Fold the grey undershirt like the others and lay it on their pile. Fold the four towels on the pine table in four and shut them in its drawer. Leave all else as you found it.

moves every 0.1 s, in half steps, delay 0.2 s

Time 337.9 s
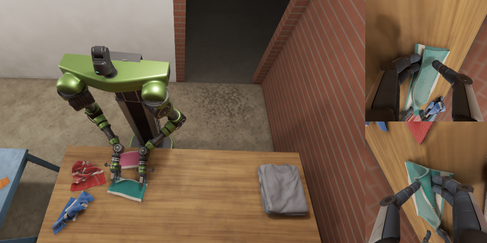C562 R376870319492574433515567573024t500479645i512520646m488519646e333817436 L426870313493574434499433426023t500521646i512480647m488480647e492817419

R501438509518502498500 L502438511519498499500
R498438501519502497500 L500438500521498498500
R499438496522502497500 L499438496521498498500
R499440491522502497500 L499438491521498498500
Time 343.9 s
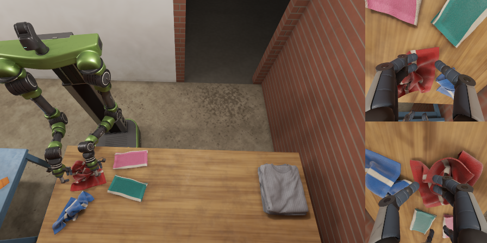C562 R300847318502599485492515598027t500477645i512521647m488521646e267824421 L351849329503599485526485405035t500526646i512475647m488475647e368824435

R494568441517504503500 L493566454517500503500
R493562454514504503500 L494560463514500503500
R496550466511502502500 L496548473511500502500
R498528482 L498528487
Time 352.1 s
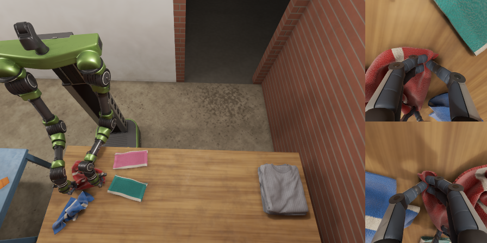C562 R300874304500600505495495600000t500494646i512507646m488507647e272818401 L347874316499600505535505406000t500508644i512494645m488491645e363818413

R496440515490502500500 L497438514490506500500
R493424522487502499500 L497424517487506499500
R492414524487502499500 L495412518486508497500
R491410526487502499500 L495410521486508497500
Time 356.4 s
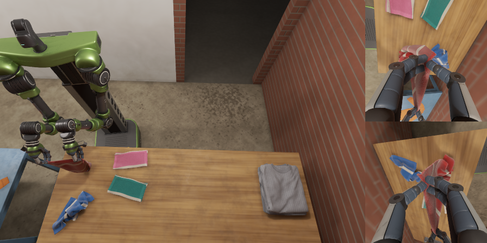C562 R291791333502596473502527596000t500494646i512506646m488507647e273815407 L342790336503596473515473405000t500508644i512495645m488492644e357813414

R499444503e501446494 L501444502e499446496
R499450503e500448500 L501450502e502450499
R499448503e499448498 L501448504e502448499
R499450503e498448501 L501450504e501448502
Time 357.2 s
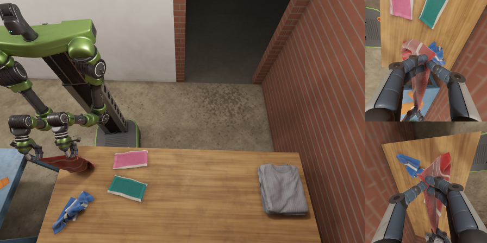C562 R291771333502596473502527596000t500494646i512506646m488507647e273797406 L342771337503596473515473405000t500508644i512495645m488492644e356794413

R501448504e500448500 L499448503e500448500
R501448504e500448500 L499446503e500448500
R499446503e499448498 L499446503e501448497
R499448503e499448498 L501448502e502448499
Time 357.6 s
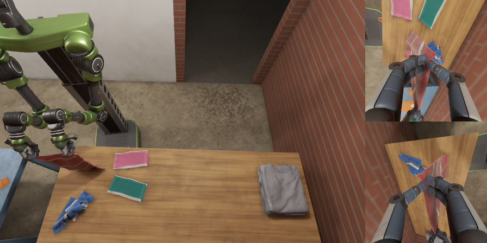C562 R291763333502596473502527596000t500494646i512506646m488507647e273788406 L342763336503596473515473405000t500508644i512495645m488492644e356785413

R499448503e499448498 L501448502e502448499
R499448503e500448500 L501450502e501448502
R499452503e498448504 L501452504e502450503
R499460503e495452511 L501460504e505452511
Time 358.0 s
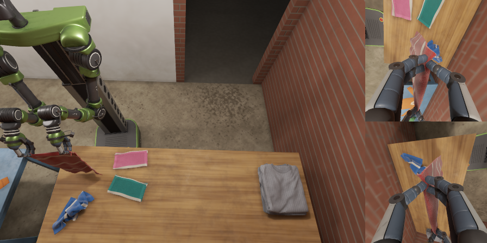C562 R291754333502596473502527596000t500494646i512506646m488507647e273779406 L342754336503596473515473405000t500508644i512495645m488492644e356777412

R499472503e495464511 L501470504e506464508
hold
hold
R501496502
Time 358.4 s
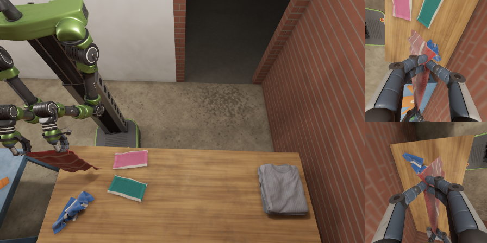C562 R291747333502596473502527596000t500494646i512506646m488507647e272771407 L342747337503596473515473405000t500508644i512495645m488492644e357769414

hold
hold
hold
hold
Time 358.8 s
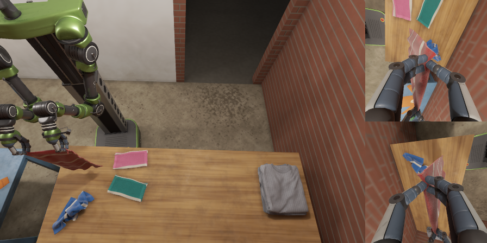C562 R291746333502596473502527596000t500494646i512506646m488507647e272770407 L342746336503596473515473405000t500508644i512495645m488492644e357768414

hold
hold
hold
hold
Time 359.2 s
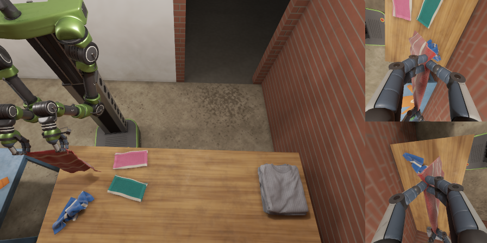C562 R291746333502596473502527596000t500494646i512506646m488507647e272770407 L342746337503596473515473405000t500508644i512495645m488492644e357768414

hold
hold
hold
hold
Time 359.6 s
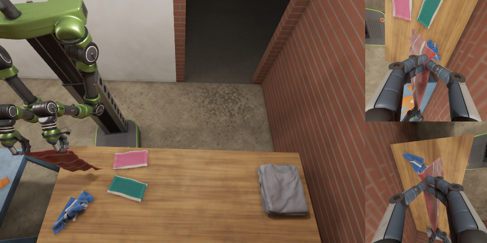C562 R291746333502596473502527596000t500494646i512506646m488507647e272770407 L342746336503596473515473405000t500508644i512495645m488492644e357768414

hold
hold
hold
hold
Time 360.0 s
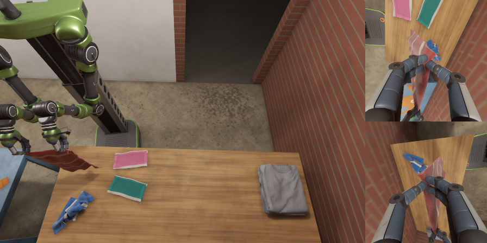C562 R291746333502596473502527596000t500494646i512506646m488507647e272770407 L342746337503596473515473405000t500508644i512495645m488492644e357768414

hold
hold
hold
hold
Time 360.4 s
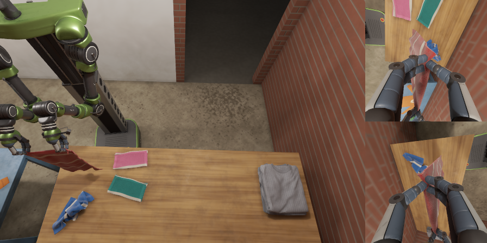C562 R291746333502596473502527596000t500494646i512506646m488507647e272770407 L342746337503596473515473405000t500508644i512495645m488492644e357768414

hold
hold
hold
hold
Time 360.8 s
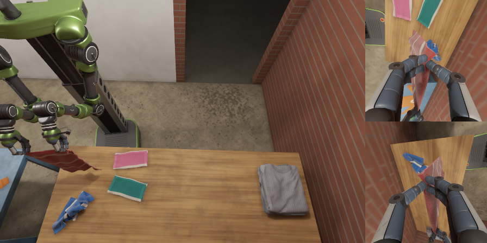C562 R291746333502596473502527596000t500494646i512506646m488507647e272770407 L342746337503596473515473405000t500508644i512495645m488492644e357768414

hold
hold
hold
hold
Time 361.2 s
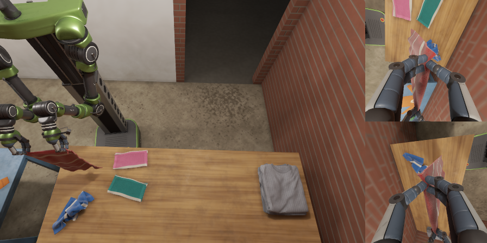C562 R291746333502596473502527596000t500494646i512506646m488507647e272770407 L342746337503596473515473405000t500508644i512495645m488492644e357768414

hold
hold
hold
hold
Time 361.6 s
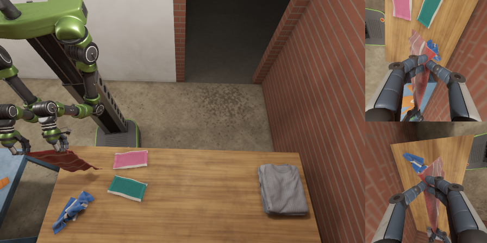C562 R291746333502596473502527596000t500494646i512506646m488507647e272770407 L342746337503596473515473405000t500508644i512495645m488492644e357768414

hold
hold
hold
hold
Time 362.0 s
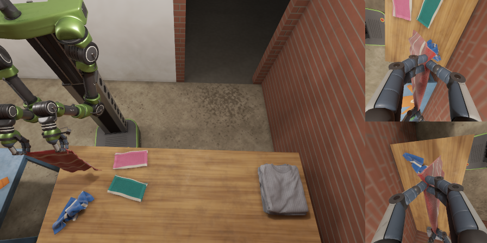C562 R291746333502596473502527596000t500494646i512506646m488507647e272770407 L342746337503596473515473405000t500508644i512495645m488492644e357768414

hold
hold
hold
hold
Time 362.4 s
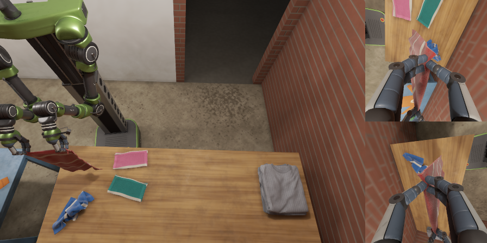C562 R291746333502596473502527596000t500494646i512506646m488507647e272770407 L342746337503596473515473405000t500508644i512495645m488492644e357768414

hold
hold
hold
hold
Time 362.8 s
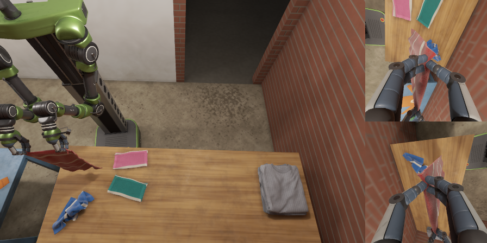C562 R291746333502596473502527596000t500494646i512506646m488507647e272770407 L342746337503596473515473405000t500508644i512495645m488492644e357768414

B498501499
B488503496
B474508492
B459512488
B449516485
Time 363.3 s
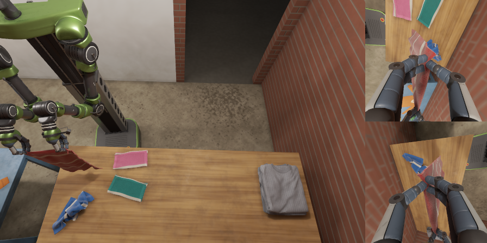C562 R290747334502596473503527596000t500494646i512506646m488507647e272770409 L341747338502596473515473405000t500508644i512495645m488492644e357768415

B443517483
B444518483
B450515485
B461512488
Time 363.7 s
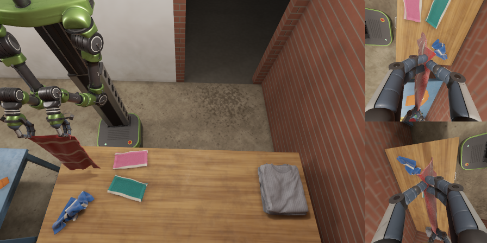C562 R289746360501596472507528596000t500494646i512506646m488507647e274771431 L340746361501596472510472404000t500508644i512495645m488492644e359768434

B476507492
hold
hold
hold
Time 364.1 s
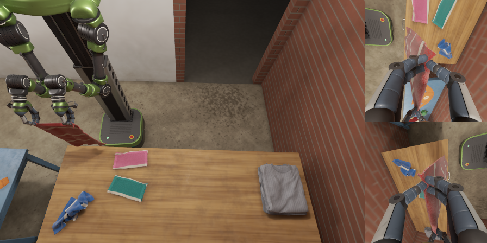C562 R290745376500596472510528595000t500494646i512506646m488507647e276770449 L340746375500596472508472404000t500508644i512495645m488492644e361768449

hold
hold
hold
hold
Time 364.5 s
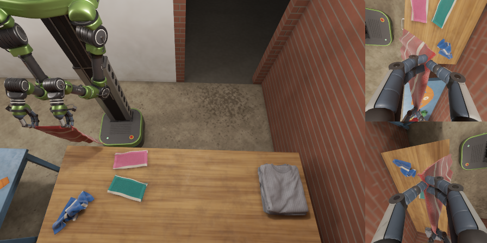C562 R289747372500596473510527596000t500494646i512506646m488507647e276770449 L339747372501596473508473404000t500508644i512495645m488492644e361768449

hold
hold
hold
hold
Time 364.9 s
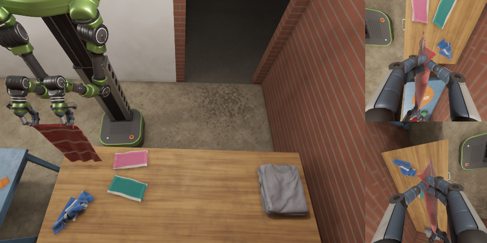C562 R289746374500596472510528596000t500494646i512506646m488507647e276770450 L340746374500596472508472404000t500508644i512495645m488492644e361768449

hold
hold
hold
hold
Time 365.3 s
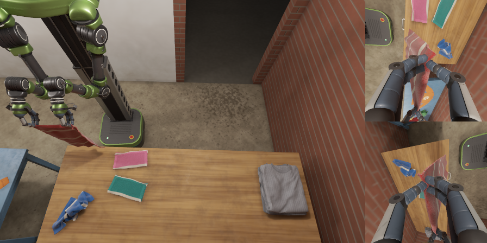C562 R289746373500596472510527596000t500494646i512506646m488507647e276770449 L340746373500596473508473404000t500508644i512495645m488492644e361768449

hold
R500500500 L500500500
R500508500e501508497 L500508500e501508497
R499524503e499524498 L501524502e499524498
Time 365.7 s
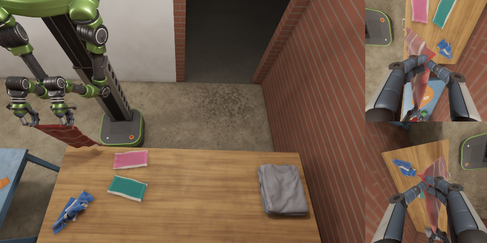C562 R289746374500596472510527596000t500494646i512506646m488507647e276770449 L340746373500596473508473404000t500508644i512495645m488492644e361768449

R501542504e500542500 L501542504e500542500
R501550504e500552500 L501550504e500552500
R501546502e502548496 L501546502e499548496
R501530502e501534494 L501530502e499534496
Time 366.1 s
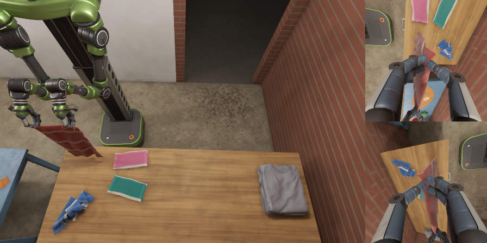C562 R289751374500596472510527596000t500494646i512506646m488507647e276774450 L340751373500596473508473404000t500508644i512495645m488492644e361771450

hold
hold
hold
hold
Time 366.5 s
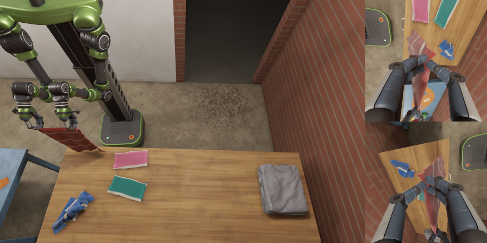C562 R289756373500596472510527596000t500494646i512506646m488507647e277780449 L340756373500596473508473404000t500508644i512495645m488492644e361778449

hold
hold
hold
hold
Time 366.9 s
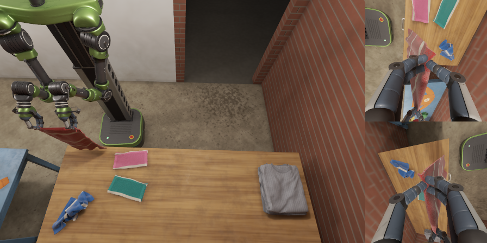C562 R289756374500596472510527596000t500494646i512506646m488507647e276780449 L340756373500596473508473404000t500508644i512495645m488492644e361778449

hold
hold
hold
hold
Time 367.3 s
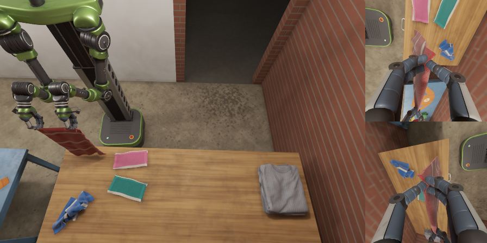C562 R289756374500596472510527596000t500494646i512506646m488507647e276780449 L340756373500596473508473404000t500508644i512495645m488492644e361778449

R502508496 L502508499
R503516491503498501500 L504516492503498501500
R505528482 L507528486503496501500
R505534475506496501500 L508534480506496501500
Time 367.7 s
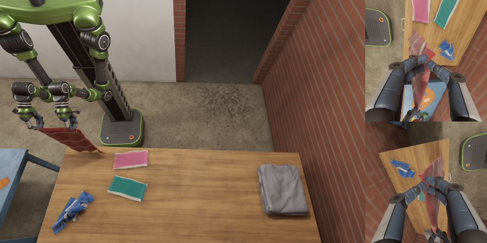C562 R289757373500596472510527596000t500494646i512506646m488507647e276780449 L340757373500596473508473404000t500508644i512495645m488492644e361778449

R506542467506496501500 L506542474506496501500
R504548459506496501500 L505546468506498501500
R502552453504498499500 L502552460506498501500
R501554448504500499500 L502554453506500501500
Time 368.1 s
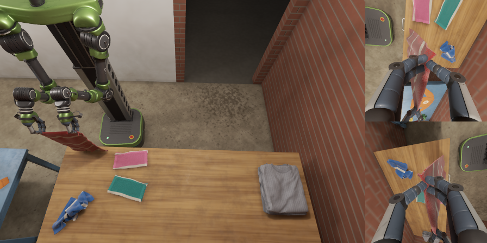C562 R290763368500597476507524597000t500494646i512506646m488507647e276781450 L341763369501597476510476403000t500508644i512495645m488492644e363779450

R502554446504500499500 L503556447506500501500
R502554443506500501500 L502554443506500501500
R501554441504500499500 L503554440504500499500
R500552440504500499500 L502552438504500499500
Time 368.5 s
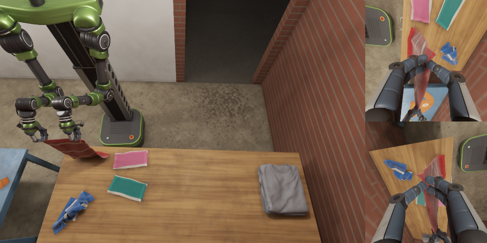C562 R290772359500598479507521598000t500494646i512506646m488507647e275781449 L341773361500598480510480403000t500508644i512495645m488492644e364779449

R500552440504500499500 L502552438504500499500
R501552441506500501500 L502552438506500501500
R501554441506500501500 L502552438506500501500
R502554443504500499500 L503554440
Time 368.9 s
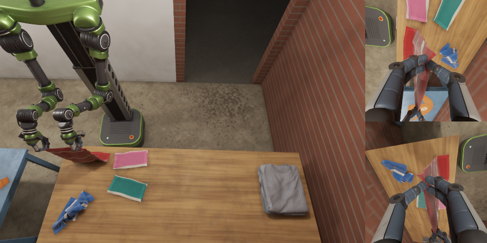C562 R290782348500599483507517598000t500494646i512506646m488507647e275779445 L341782350501599483510483402000t500508644i512495645m488492644e364777445

R501554441504500499500 L504554442503500501500
R502554443 L502556443503500501500
R501554444503500501500 L501554444503500501500
R501554444503500501500 L501554444503500501500
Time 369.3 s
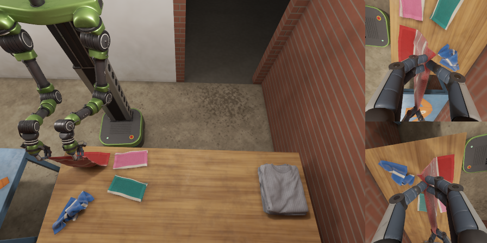C562 R291792338500599487507513599000t500494646i512506646m488507647e275777440 L342792339500599487510487401000t500508644i512495645m488492644e364775440

R501554444 L501554444503500501500
R501556444503500501500 L502556446503500501500
R502556446 L502556446503500501500
R502554446502500499500 L503554445
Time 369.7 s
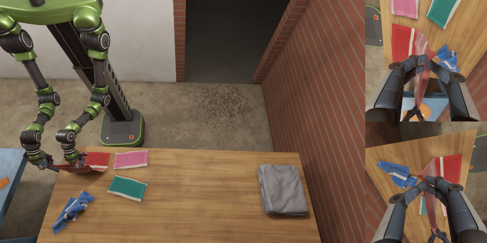C562 R291801328500599489507511599000t500494646i512506646m488507647e276774434 L342801329500599489510489401000t500508644i512495645m488492644e364771434

R501554448502500499500 L503552447503500501500
R501550451503500501500 L502550450
R501544456503500501500 L501544456
R501538463 L501538463500500500500
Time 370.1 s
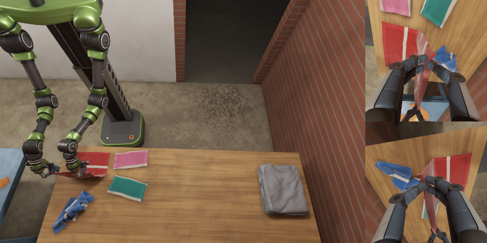C562 R291811318500600491507509599000t500494646i512506646m488507647e277770426 L342811319500600492511492401000t500508644i512495645m488492644e363766426

R500530471 L501530470500500500500
R500522478500500500500 L501524480
R499512488 L501512487500500500500
hold
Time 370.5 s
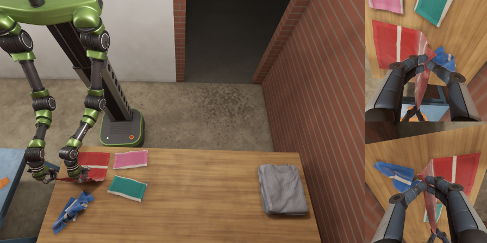C562 R291818312500600493507507600000t500494646i512506646m488507647e277765420 L342818313500600493511493401000t500508644i512495645m488492644e362761419

hold
hold
L501498504
hold
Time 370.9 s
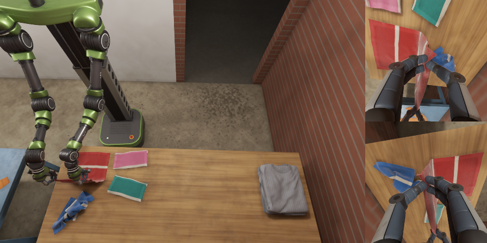C562 R291819310500600493507507600000t500494646i512506646m488507647e278764418 L342819311500600493511493401000t500508644i512495645m488492644e361758417

L501498504
L502498506
hold
hold
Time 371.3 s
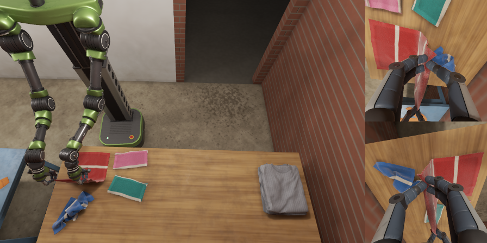C562 R291819310500600493507507600000t500494646i512506646m488507647e278764418 L342819311500600493511493401000t500508644i512495645m488492644e361759417

hold
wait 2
R501506509497500499500 L503506508498500501500
R503514515494502499500 L503516515496502501500
R505528525493502500500 L506528523493502500500
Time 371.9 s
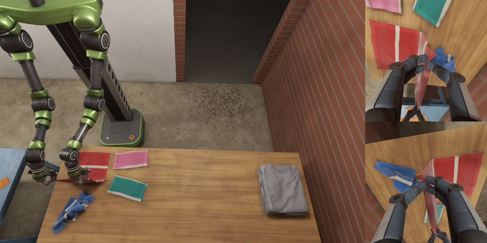C562 R291819310500600493507507600000t500494646i512506646m488507647e278764418 L342819312500600493511493401000t500508644i512495645m488492644e362759418

R507536532488504501500 L505534528487502499500
R508544540486502500500 L506544537484502498500
R506550549481502501500 L507550546481502501500
R507552556478502500500 L507554553480502499500
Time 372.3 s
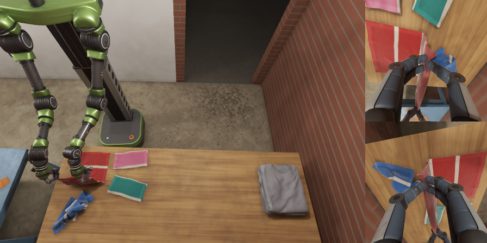C562 R292824314500599488508512599000t500494646i512506646m488507647e277767423 L343824315500599488510488401000t500508644i512495645m488492644e363763422

R505554562478502500500 L508552558478502500500
R505552564478502500500 L504552560478502500500
R506552566478500500500 L504550560478502500500
R506550566478500500500 L504550560478502500500
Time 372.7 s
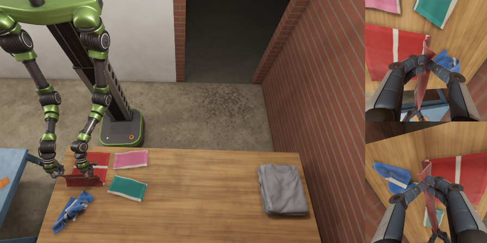C562 R293833323500597476509524597000t500494646i512506646m488507647e276775436 L344833323500597476508476403000t500508644i512495645m488492644e365772435

R503550565478500500500 L505550562478502500500
R503550565478502500500 L504550563478502500500
R504550567478502500500 L504550563478502500500
R504550567478502500500 L503550561478502500500
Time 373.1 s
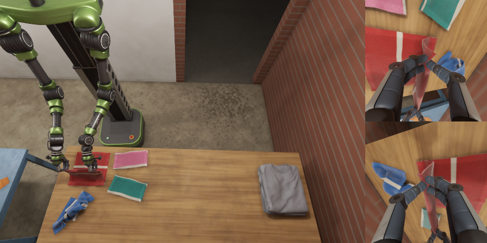C562 R294842333500593464510536593000t500494646i512506646m488507647e274781451 L345842333500593464507465407000t500508644i512495645m488492644e368779449

R504548567478502500500 L504550560479500502500
R503550565480500499500 L504550560481500501500
R503550565481502501500 L504548560481500501500
R503550565481502501500 L503548561481502501500
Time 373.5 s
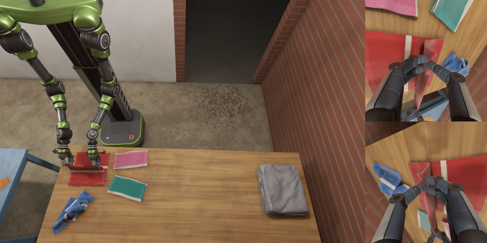C562 R294850344499588453511547588000t500494646i512506646m488507646e272784463 L345851343499588453507453412000t500508644i512495645m488492644e371782461

R502548567481502501500 L503548561481502501500i500518491
R500546565481500501500 L501548562481502501500
R502544564483500500500 L502546559481502501500
R500540558486500500500 L499540556484502501500
